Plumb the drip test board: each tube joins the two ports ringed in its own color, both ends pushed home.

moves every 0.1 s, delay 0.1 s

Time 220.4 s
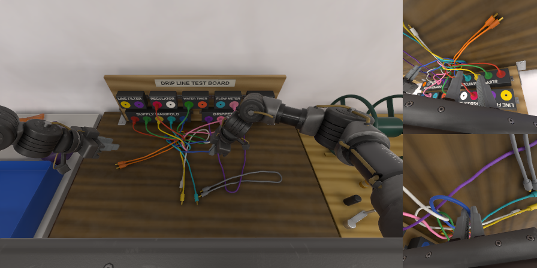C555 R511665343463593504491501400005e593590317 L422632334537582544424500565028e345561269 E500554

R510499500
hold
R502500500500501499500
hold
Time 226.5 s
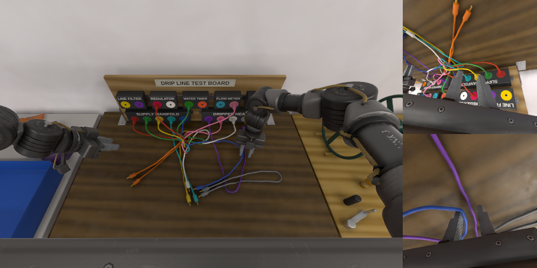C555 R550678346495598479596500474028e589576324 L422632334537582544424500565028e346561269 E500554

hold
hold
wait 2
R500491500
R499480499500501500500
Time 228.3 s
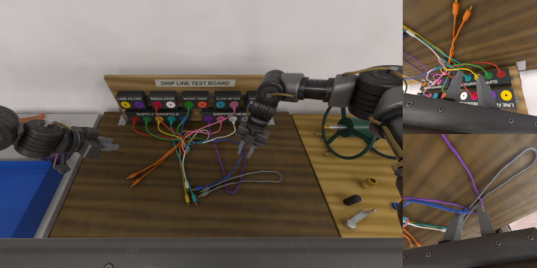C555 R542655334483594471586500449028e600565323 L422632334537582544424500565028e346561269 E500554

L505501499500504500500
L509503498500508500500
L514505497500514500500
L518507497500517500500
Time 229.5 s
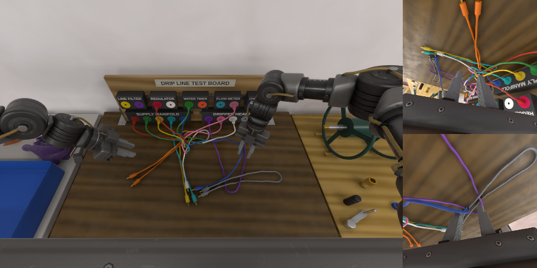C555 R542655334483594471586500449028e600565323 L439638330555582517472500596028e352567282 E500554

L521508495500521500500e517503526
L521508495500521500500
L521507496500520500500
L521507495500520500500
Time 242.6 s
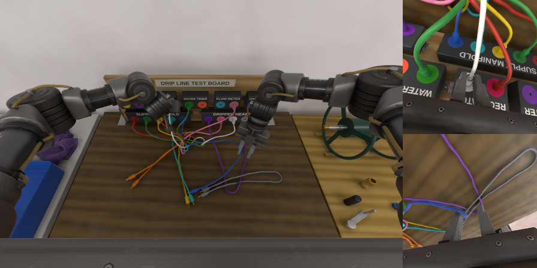C555 R542655334483594471586500449028e600565323 L466641387501575566400500501014e405578323 E500554

hold
R491500495499497501500 L500499499500500500514
R481499489499493501500 L500498498
R467499481498488501500 L500491492500501500500
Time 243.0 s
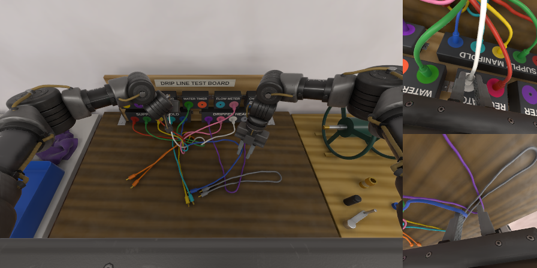C555 R540655333483594470587500451028e599565323 L466641387501575566400500501025e404578323 E500554

R458500477498485501500e462497512 L500484485500503500500
R452501474498483501500e452494514 L500479476500508500500
R452501474498483501500e449495512 L500480469500514501500
R452502473497483500500 L499483466500519501500
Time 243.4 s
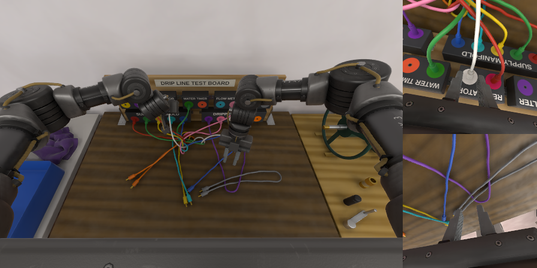C555 R525655325489593465595500469028e586564327 L466635381505575566400500508028e402576322 E500554

R453504473497483500500 L497487466500520500500e462491484
R453507474497483501500 L488495465500519500500
R454508475498483501500 L478504463500517500500
R454510475498483500500 L469513462499514500500
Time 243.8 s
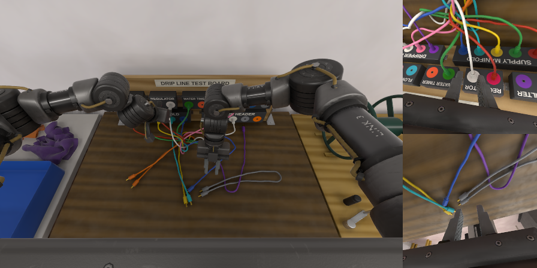C555 R504658314498591459600500495028e559567329 L462632366523575563406499535028e383574313 E500554

R456511474498484500500 L464517465499511499500
R463514477498487500500 L466517470500509499500
R474515482499490500500 L472514476500507500500
R487514488 L482510483500505500500
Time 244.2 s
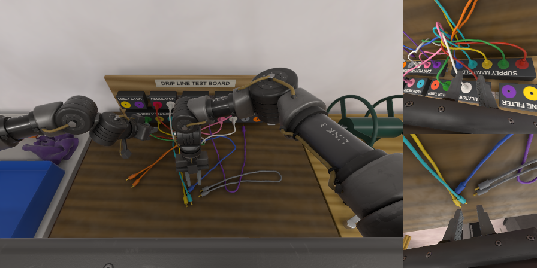C555 R490663306506590457599499513028e540570325 L450638354531575559411500546028e367578297 E500554

R497513493 L489507489500503500500
R502508498
hold
L500500500
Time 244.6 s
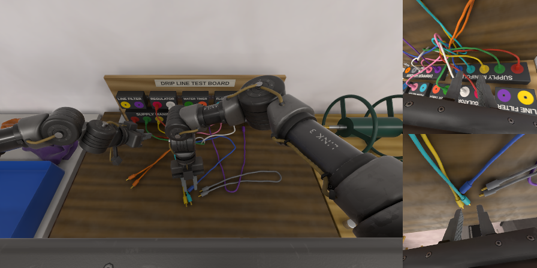C555 R489666303507590457599500515028e537573324 L446640351532575558413500549028e362578292 E500554

hold
hold
R501503495500496500482
R502506490501493500500
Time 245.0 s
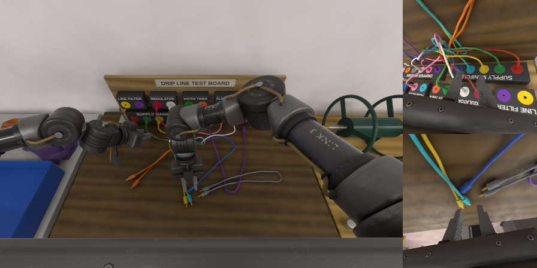C555 R489666303507590457599500516028e537573324 L446640351532575558413500549028e362578292 E500554

R502509484502489501500 L500500500
R503510483503488501500
R503514479503486501500
R504518478504485501500
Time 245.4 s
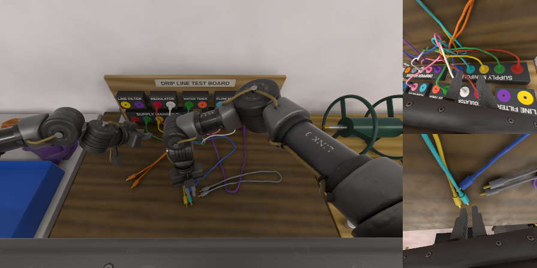C555 R490670297512591462595500531010e533575322 L446640351532575558413500549028e362578292 E500554

R503520482503487501500
R502519490502492501500
R501516496
R501512499
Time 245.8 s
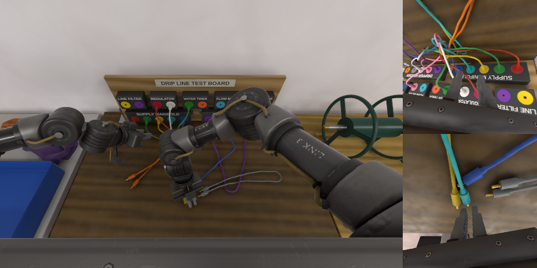C555 R491678291516593466590500543010e530579320 L446640351532575558413500549028e362578292 E500554

R500507500
R500503500500500500528
hold
R499500500
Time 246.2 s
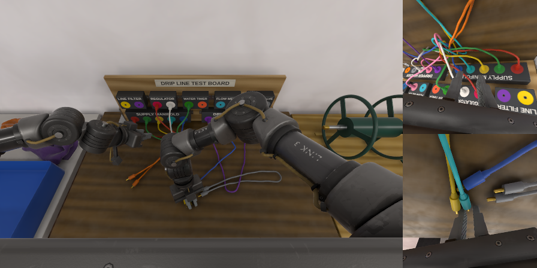C555 R491680291516593466590500543028e530580319 L446640351532575558413500549028e362578292 E500554

hold
R498500500
hold
hold
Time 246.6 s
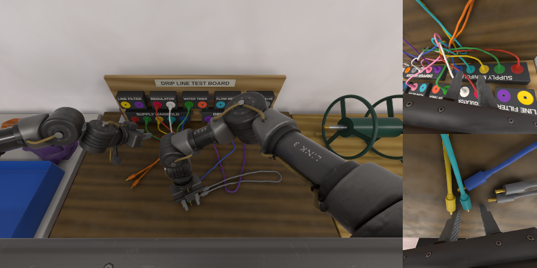C555 R490680291516593466590500543038e529580319 L446640351532575558413500549028e362578292 E500554

hold
hold
hold
R500500500502502501481
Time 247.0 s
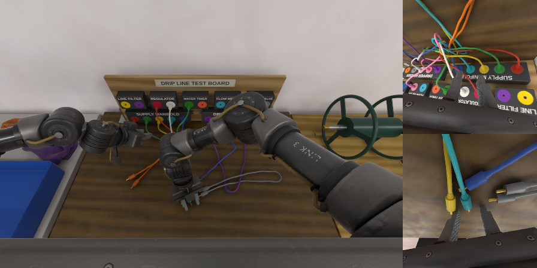C555 R490680291516593466590500543038e529580319 L446640351532575558413500549028e362578292 E500554

R500500499503504502500
R499500499504504502500
R499500500503503501500
R498500504
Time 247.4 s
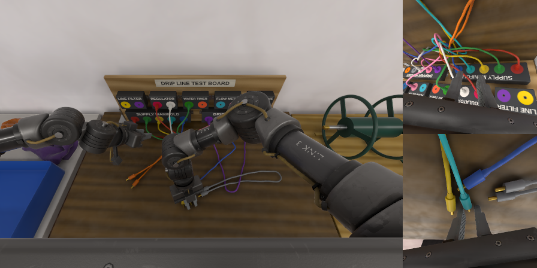C555 R489680291513594469592500539019e531581319 L446640351532575558413500549028e362578292 E500554

R496500509
R495500513
R495500513
R495500513
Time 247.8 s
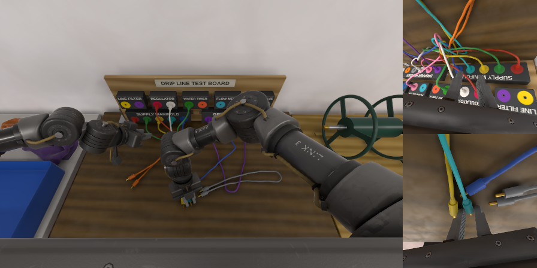C555 R488680295513594470592500538019e530580319 L446640351532575558413500549028e362578292 E500554

R495500512
R496500508
hold
hold
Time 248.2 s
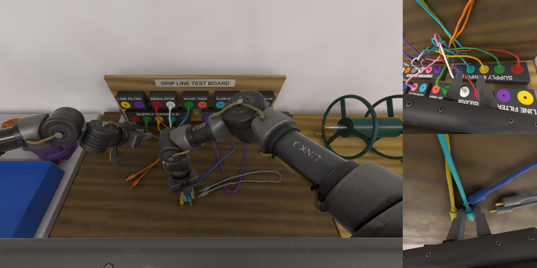C555 R487680299513594470592500538019e528579319 L446640351532575558413500549028e362578292 E500554

hold
R500501501499501500500
R500501502499502500481
R500501502
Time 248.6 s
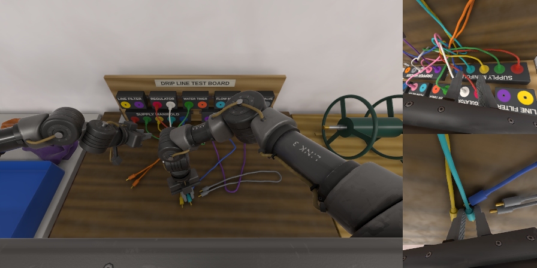C555 R486680299513594469593500538019e528579319 L446640351532575558413500549028e362578292 E500554

hold
hold
hold
hold
R500489502
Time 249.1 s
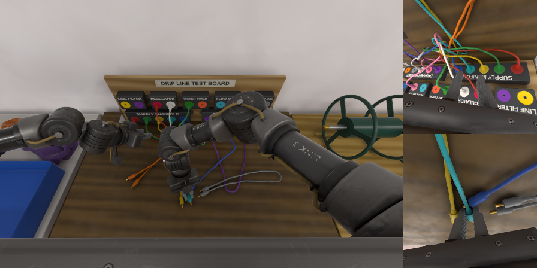C555 R486680299512594469593500536014e528580319 L446640351532575558413500549028e362578292 E500554

R499476505500502500500
R497463512500509500500
R496458518499516499500
R495457523499521500500
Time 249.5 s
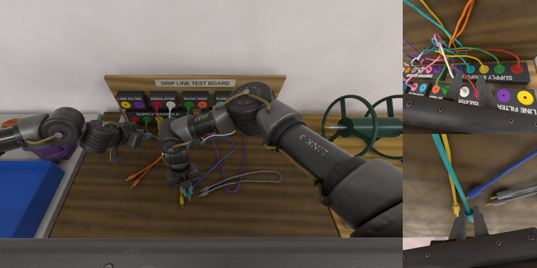C555 R486668303509594468596500527014e532572322 L446640351532575558413500549028e362578292 E500554

R495461523499522500500
R495466521500522500500e519480510
R496470520500522500500
R496474517500521500500
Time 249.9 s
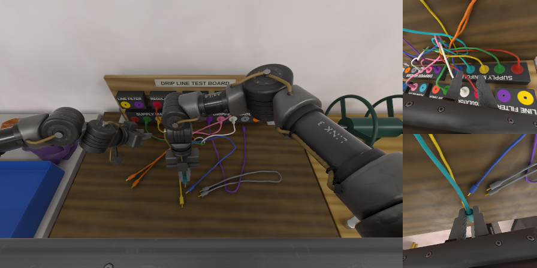C555 R484656311500594466600500501014e538566325 L446640351532575558413500549028e362578292 E500554

R497479514499521500500e517485506
R498485511499521500500e517488505
R500489510500522500500
R500491508500522500500
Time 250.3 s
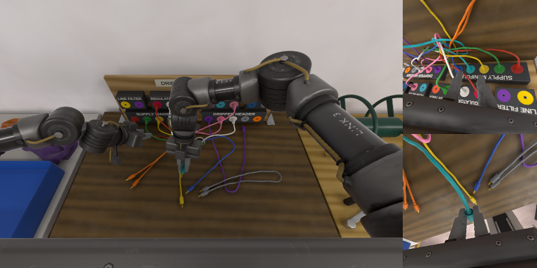C555 R483648317490594467595500469014e547561328 L446640351532575558413500549028e362578292 E500554

R500492507500522500500
R500492507499521500500
R500492508499521501500
R500491508500521501500
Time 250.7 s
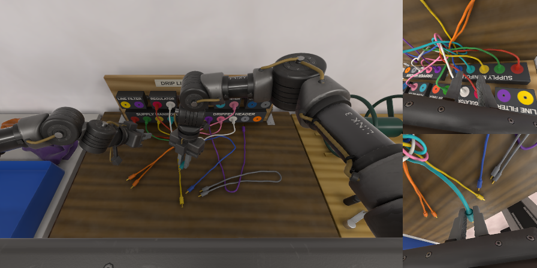C555 R483645319482594470585499447014e552562329 L446640351532575558413500549028e362578292 E500554

R500492508500522500500
R500492508500522500500
R500492508500521500500
R501491508500521500500
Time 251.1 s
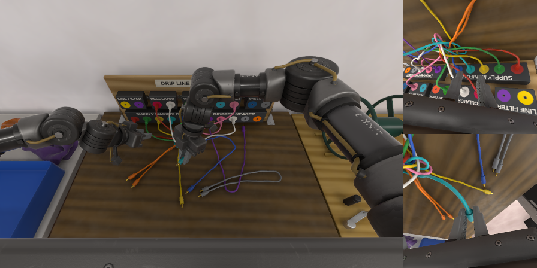C555 R483641323472593477563500422014e561564330 L446640351532575558413500549028e362578292 E500554

R500491508500522500500
R501492508500522501500
R501492508500521501500
R501492509500521501500
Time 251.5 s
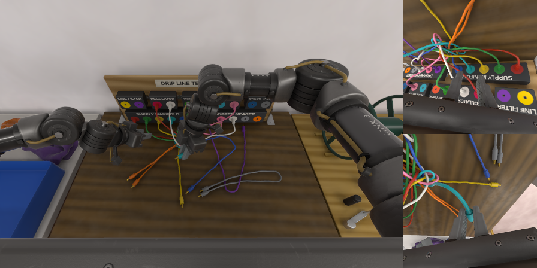C555 R483639326467593485541500409014e565565329 L446640351532575558413500549028e362578292 E500554

R501491509500522500500e509498500
R501492509500522500500e508497500
R502492509500522500500e507497500
R503493508500521500500e505499500
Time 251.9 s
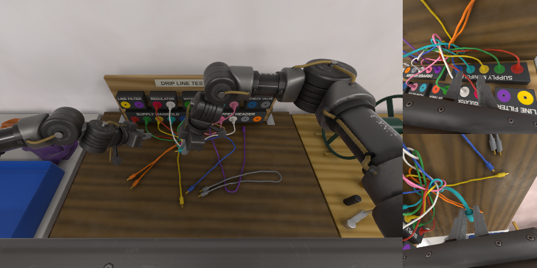C555 R483635330463593496510500400014e569565329 L446640351532575558413500549028e362578292 E500554

R504494509500522500500e505500500
R505495509500522501500e506499500
R506496510500522501500
R506497510501521500500
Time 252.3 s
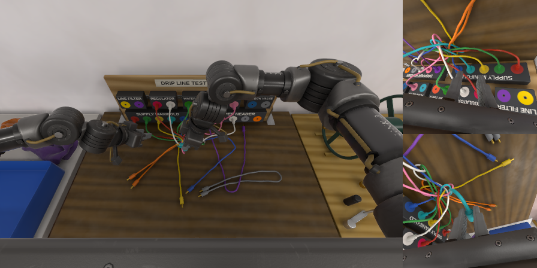C555 R485633333462592507481500402014e572565329 L446639351532575558413500549028e362578292 E500554

R506498509501521500500
R506498509501521500500e501490502
R507497509500522501500e500486502
R508496510500522500500e496487502
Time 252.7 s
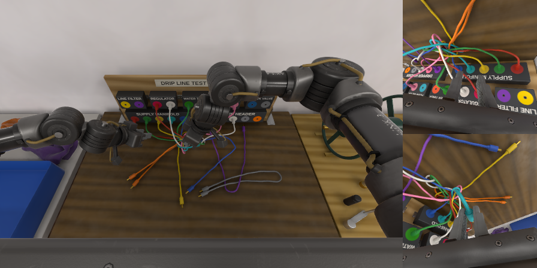C555 R487632337465592518454500411014e572562330 L446639351532575558413500549028e362578292 E500554

R508497509500522500500e494486502
R508498509501521500500e492483502
R507497510501522500500e492483503
R507497509501522500500e489485502
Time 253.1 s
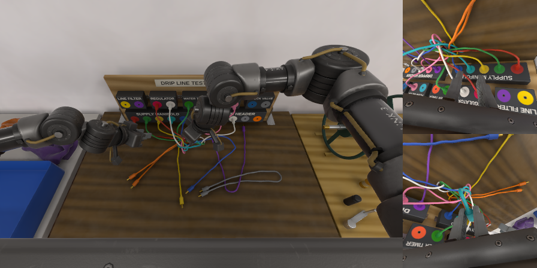C555 R490631341471592528431500428014e569557330 L446639351532575558413500549028e362578292 E500554

R508497509501522500500e487482502
R508497509501522500500e486482502
R510498510501522500500e485481500
R513498514501522500500e488479499
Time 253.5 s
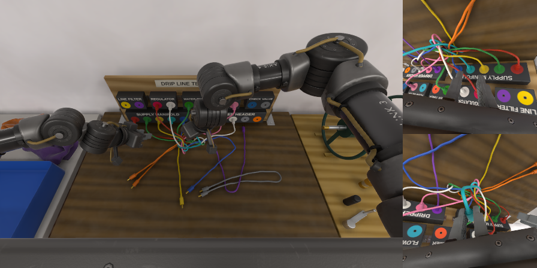C555 R493632344480591536413500451014e564551331 L446641351532575558413500549028e362579291 E500554

R519498520502521500500e496484499
R528498530502520501500e511496500
R537500538502519501500
R543501545502517501500
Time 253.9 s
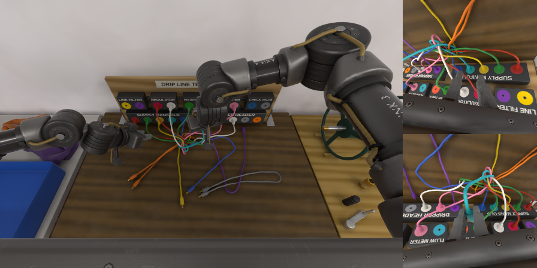C555 R503631355490590542403500476014e567548331 L446640351533575558413500549028e362579292 E500554

R545502548502515500500
R542507548502514500500
R537512546503513500500
R525519539502509499500
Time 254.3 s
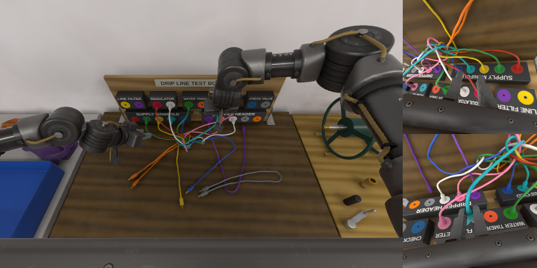C555 R519633373498589546400500496014e576551330 L446640351532575558413500549028e362578292 E500554

R513524529501505499500
R504523518
R501517510
R500509504
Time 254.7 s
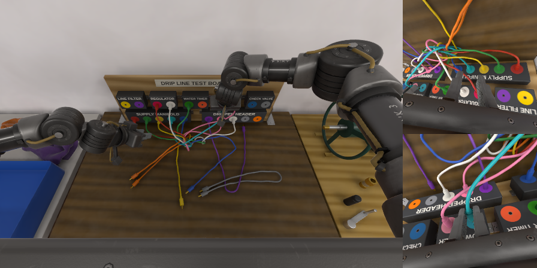C555 R522640381501589546400500501014e575556330 L446640351532575558413500549028e362578292 E500554

R500503501501500500500
R500500500
hold
hold
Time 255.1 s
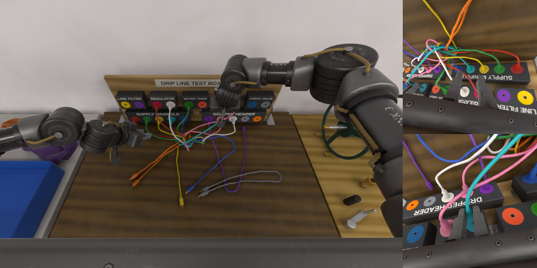C555 R522642382501588547400500501014e575557330 L446640351532575558413500549028e362578292 E500554

R499500502
R499500504
R499500506
R501500508
R501500509
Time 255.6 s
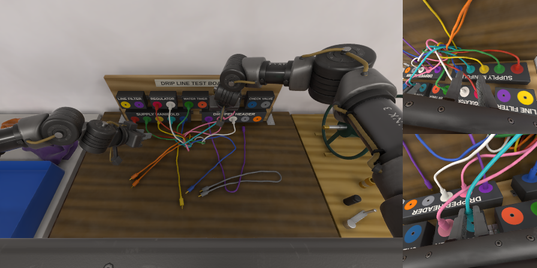C555 R522642384501588547400500501014e574558330 L446640351532575558413500549028e362578292 E500554

R501500510
R501500510
hold
hold
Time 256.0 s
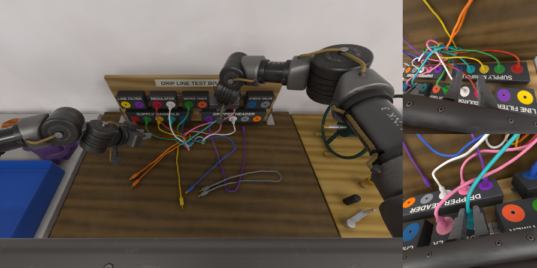C555 R522642386501588547400500501014e573558330 L446639351532575558413500549028e362578292 E500554

hold
R501501508
R501501512502500500500
R501501516
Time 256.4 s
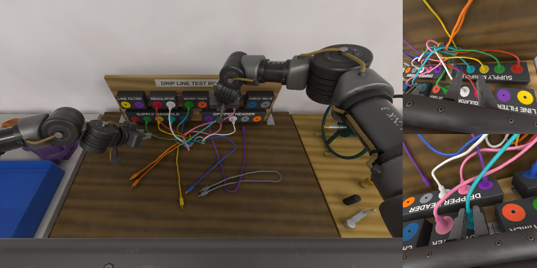C554 R522642387501589546400501501014e573558331 L446639351532574558413500549028e362578293 E500554

R501502518503500500500
R501502517
hold
R501501514
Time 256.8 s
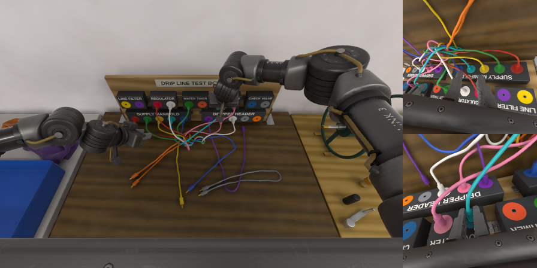C554 R522642389501588547400501500014e572559332 L446639352532574559413500549028e362579294 E500554

hold
hold
R501501507
R500501500
R500500499
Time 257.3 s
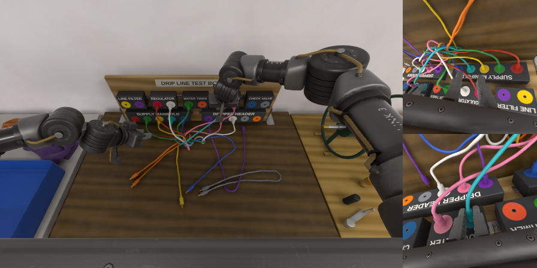C554 R522642388501588547400501501014e573558331 L446639351532574558413500549028e362578293 E500554

R500500499
hold
hold
hold
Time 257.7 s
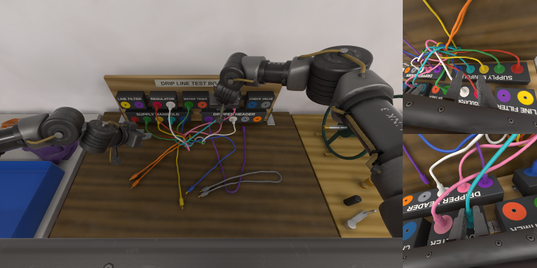C555 R522642387501587549400500501014e573559330 L446640351532575558413500549028e362578292 E500554

R500500499501500501514
hold
R500500499
hold
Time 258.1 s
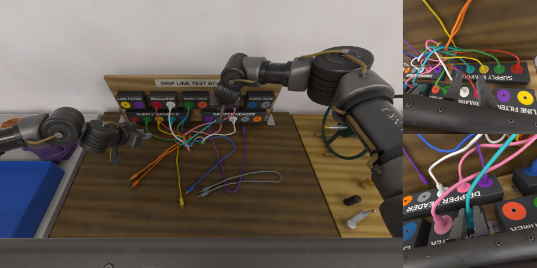C555 R522642387500587549400500501016e574559329 L446640351532575558413500549028e362578292 E500554

hold
hold
R500496497
R500489491
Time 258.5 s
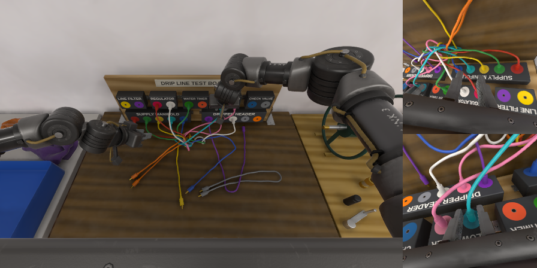C555 R522642387500587549400500501028e574559330 L446640351532575558413500549028e362578292 E500554

R500481481
R500477469e509483500
R500478464
R500482466
